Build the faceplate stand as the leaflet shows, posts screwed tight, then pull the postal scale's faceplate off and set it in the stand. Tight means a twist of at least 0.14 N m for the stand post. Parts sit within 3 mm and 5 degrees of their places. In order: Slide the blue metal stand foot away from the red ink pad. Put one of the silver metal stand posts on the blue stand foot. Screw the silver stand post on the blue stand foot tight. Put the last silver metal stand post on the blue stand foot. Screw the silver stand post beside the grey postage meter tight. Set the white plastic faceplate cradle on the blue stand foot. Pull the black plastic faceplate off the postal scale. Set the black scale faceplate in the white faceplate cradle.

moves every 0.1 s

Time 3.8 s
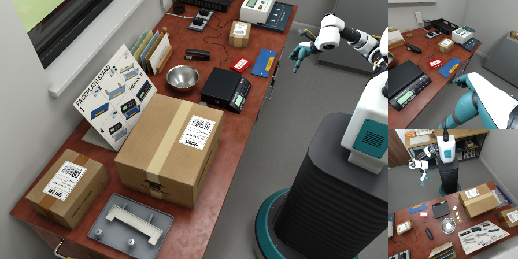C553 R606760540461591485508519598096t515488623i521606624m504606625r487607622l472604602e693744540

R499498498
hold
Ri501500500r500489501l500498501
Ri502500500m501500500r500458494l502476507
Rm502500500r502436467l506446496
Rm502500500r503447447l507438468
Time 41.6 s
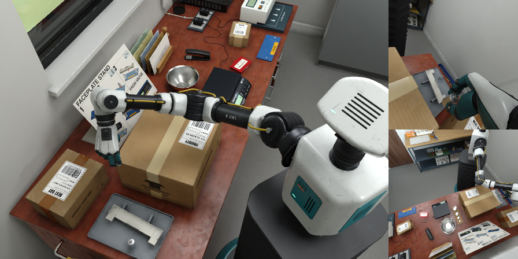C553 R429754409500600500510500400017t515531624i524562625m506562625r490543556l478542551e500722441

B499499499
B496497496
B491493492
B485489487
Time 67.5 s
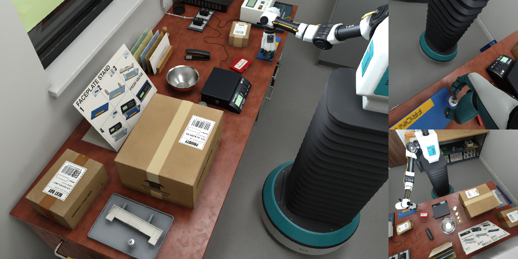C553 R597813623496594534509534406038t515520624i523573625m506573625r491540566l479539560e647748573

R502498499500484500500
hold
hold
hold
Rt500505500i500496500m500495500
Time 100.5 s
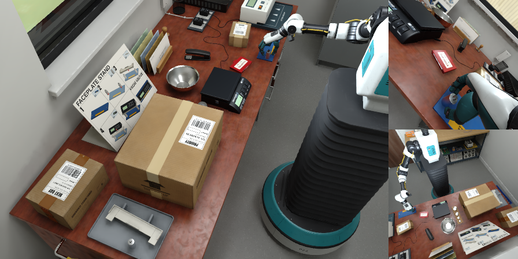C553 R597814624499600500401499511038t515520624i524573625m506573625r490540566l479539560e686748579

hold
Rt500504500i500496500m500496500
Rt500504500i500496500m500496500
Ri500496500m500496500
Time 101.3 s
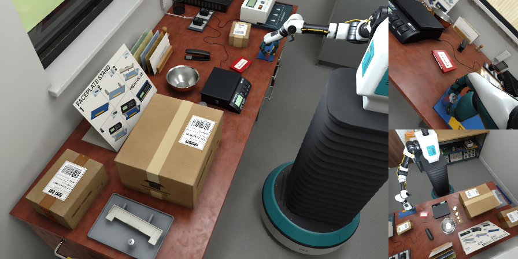C553 R597814624499600500401499511021t515527624i524563625m506563625r490540566l479539560e686748579

Ri500495500m500496500
Ri500501500m500496500
Ri500501500m500496500
Rt501506499i499496499m500498499
Rt502518495i498489497m499493496r500500498l500500498
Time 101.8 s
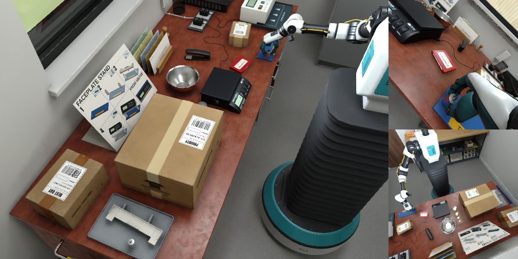C553 R597814624499600500401499511021t515526624i524563626m507560625r490540566l479539560e686748579

R501499498500502500500t502520495i498488497m499492496r500500497
R501499499500510500500t502522493i498488496m499490495l501500497
R501498499500519500500t502522493i498487496r500500497l501501497
R500498499500524500500t503524492i498486495m500489495r500500497
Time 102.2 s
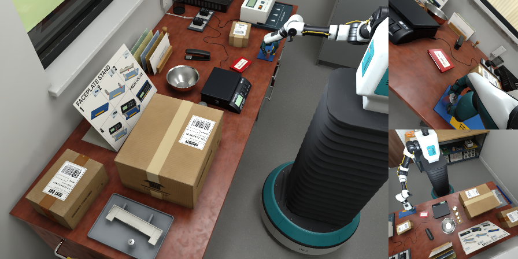C553 R597814624499600500402499520017t515528624i523561626m506559624r490540563l479539557e688749577

R500499499500525500500t503522493i498487495m500490496l500500498
R500499499500525500500t503525491i498486494m500489495r500500497l500500498
R500498499500525499500t503524492i498487495l500500498
R500498499500525499500t504527490i497485494m499488494r500501497l500501498
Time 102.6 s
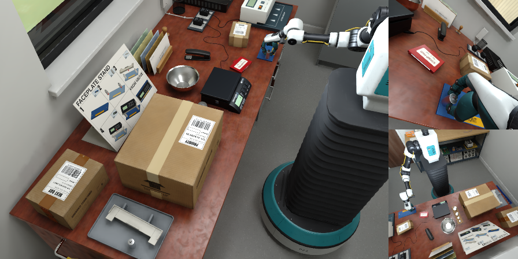C553 R598814624499600499417500556017t514529624i524560625m507559625r490540559l479540554e688754571

R500498499500525500500t505530488i497484494m499486493l500501498
R500498499501525500500t505531487i497483493l500501498
R500498499501525500500t505528489i497485494m499487494r499501498
R500498499500525500500t504525491i497487495m498488495l500501499
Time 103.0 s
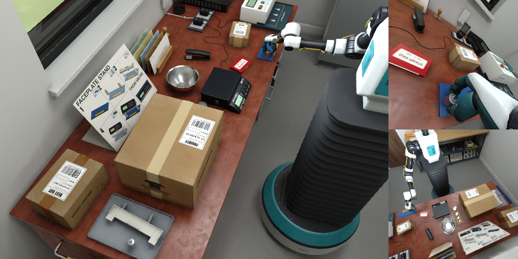C553 R598814624499600500437500578016t514529624i525560625m507560625r490541557l479541552e684759565

R500498499500525500500t505528489i496485494m498487493r499501499l500501499
R500498500500525499500t505531487i497483493m499486492r500502499
R500498500500525499500t505524492i498486495m500490495
R500498500500525500500t504522493i498487496m500491496
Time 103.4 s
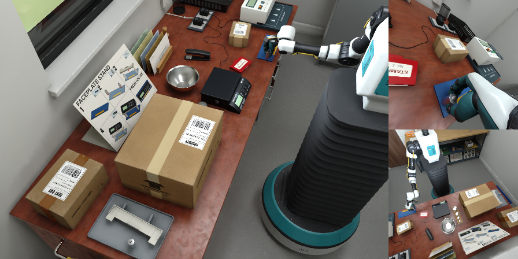C553 R598814624500600500468500595016t514529624i524560625m506559624r490543556l478542551e676763560

R500498499500523500500t505525491i497486495m499490495
R499498500500515500500t505529489i497485494m499488494
Rt505527490m499489495
R500498500t507529489m500488494
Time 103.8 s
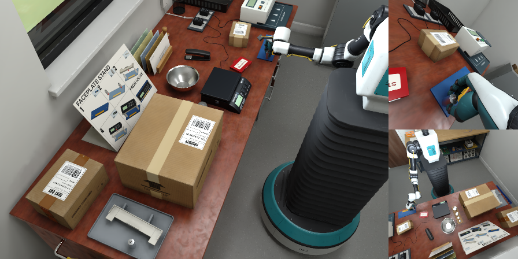C553 R598814624499600500494500600016t513528624i524559625m506559624r490543555l478542551e670765557

Rt508532487i496484493m500487494
hold
Rt503517495i498492497m500493497
Rt499500500i501500500m499500500
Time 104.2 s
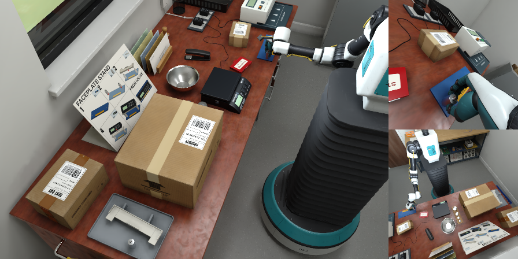C553 R598814624500600500494500600017t513528624i524560625m506559625r490543555l478542551e670765557

R500498499500500500500t500498500i501502500m499502500
Rt500496500i501504500m499504500
R500499499t501491500i500512500m500512500r500499502l500499501
Rt502491500i500512500m501513500r500496503l501497503
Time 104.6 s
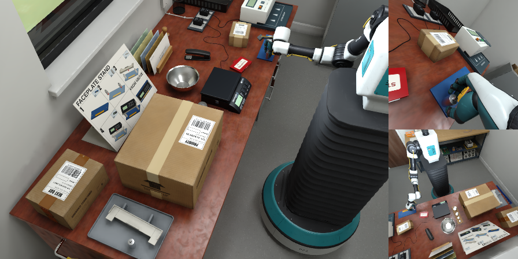C553 R598814624499600500494500600031t513521624i525568625m505566625r490542556l478541551e670764558

Rt502496500i499509500m501509500r500499505l500499504
Rt501501500i499503500r500499504l500499503
R500498499m500501501r500500507l501499506
hold
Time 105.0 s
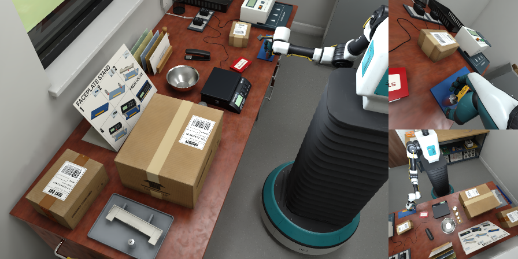C553 R598814624500600500494500600038t515520624i524573625m506573625r490540563l479539557e669764558

hold
hold
Rr500500501
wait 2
R500498499500490500500
R500499499500479500500
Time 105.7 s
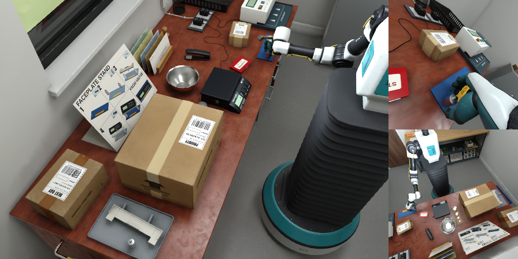C553 R598814624500600500490500599038t515520624i524573625m506573626r490540566l479539559e671764558

R500499499500466500500
R500498499500456500500
R500498499500451501500
R500498499500450501500
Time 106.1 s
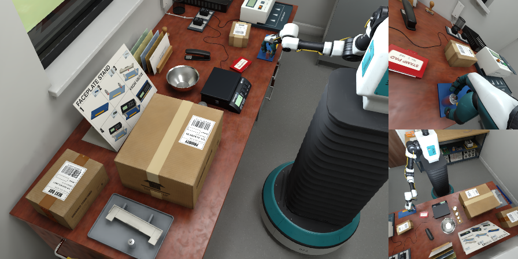C553 R598814624500600500439501579038t515520624i524573625m506573626r490540566l479539559e683759566

R500498498500454501500
R499497499500458501500
R499497499500463501500
R499497499500469501500
